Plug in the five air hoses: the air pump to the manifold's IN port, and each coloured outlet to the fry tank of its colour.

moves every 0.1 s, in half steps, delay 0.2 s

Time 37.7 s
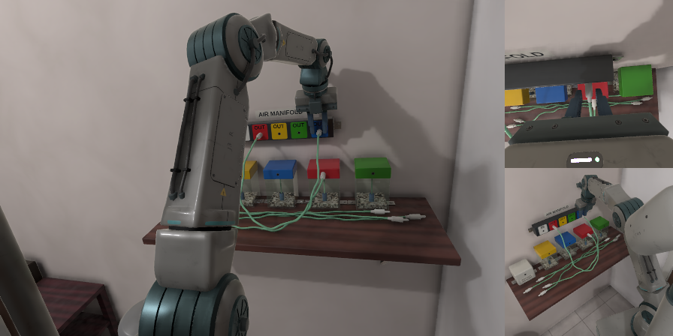C519 R542555467509594533596500473025e488496374

R402498457496468498500
R395514467494464499500
R393520474494464499500
R389520483496464501500
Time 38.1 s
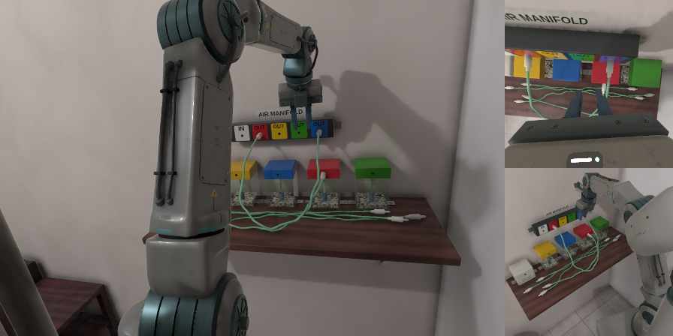C519 R526550457503595532600499491025e482488360

R389514491496464501500
R388510502494466499500
R388508509496466501500
R388506515498464501500
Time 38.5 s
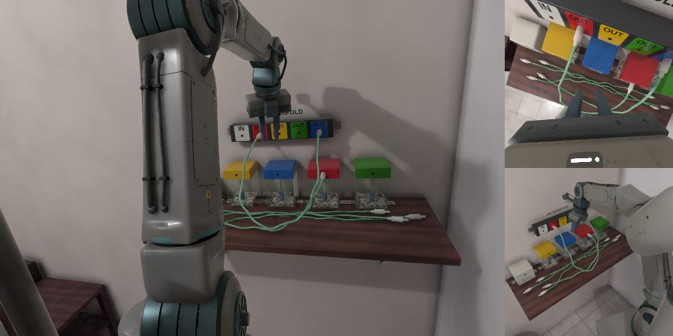C519 R502553453495596529598499519025e477485353

R390508521498464501500
R393520521501466502500
R397538520503466503500
R408558514504464505500
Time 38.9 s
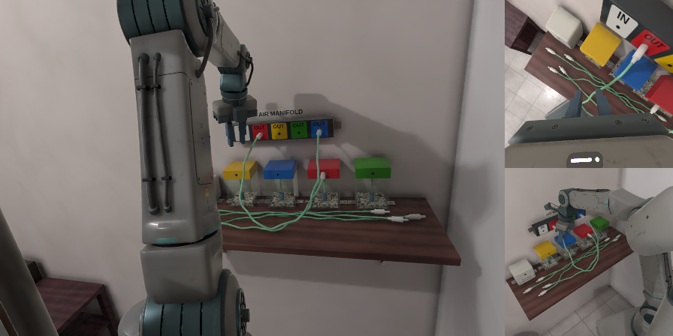C519 R478555456488596525590500544025e473485355

R420574509503464503500
R437590503503466503500e490516535
R450596500504466505500e493518539
R462602501504466505500
